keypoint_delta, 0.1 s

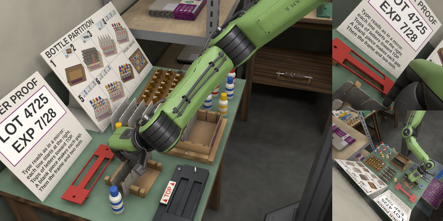R -135 628 588, -1 97 25, -85 -14 50, 4, tips 15 33 124, 16 60 126, 7 43 74, -10 40 66. Base. Camera 688, -3 62 78, 100 5 0

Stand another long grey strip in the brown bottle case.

R500500500496500502503501498t500504500i501495500m500500500r500501499 B500500500
